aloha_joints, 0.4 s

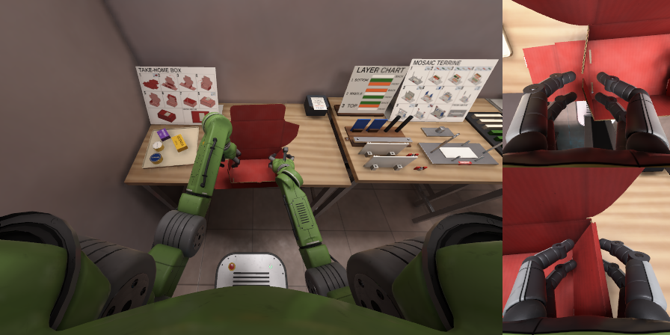R joints -13 -37 59 76 -2 -55 125, 575 -139 55, 80 -4 -60, -3 -100 2, 34, tips 19 -25 147, 18 25 147, -18 25 147, -18 -24 147. L joints -13 -20 86 45 43 -127 144, 522 103 110, 17 -1 -99, -6 -100 0, 30, tips 18 23 147, 18 -23 146, -18 -23 146, -18 23 147. Torso joints 689. Base. Head 0 57. Camera 102 0 721, 54 0 -84, 0 -100 0
[-0.228, -0.351, 1.504, 0.789, 0.754, -2.211, 2.516, 0.24, 0.018, 0.023, 0.147, 0.018, -0.023, 0.146, -0.018, -0.023, 0.146, -0.018, 0.023, 0.147, -0.225, -0.653, 1.033, 1.335, -0.037, -0.966, 2.173, 0.27, 0.019, -0.025, 0.147, 0.018, 0.025, 0.147, -0.018, 0.025, 0.147, -0.018, -0.024, 0.147, 0.689, 0.000, 0.000, 0.000, 0.001, 1.002]

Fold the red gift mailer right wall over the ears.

[-0.228, -0.348, 1.503, 0.787, 0.754, -2.211, 2.515, 0.24, 0.018, 0.022, 0.146, 0.018, -0.023, 0.146, -0.018, -0.023, 0.146, -0.018, 0.023, 0.146, -0.224, -0.632, 0.997, 1.307, -0.062, -0.916, 2.174, 0.27, 0.019, -0.025, 0.147, 0.018, 0.025, 0.147, -0.018, 0.024, 0.146, -0.018, -0.025, 0.146, 0.688, 0.000, 0.000, 0.000, 0.002, 1.002]
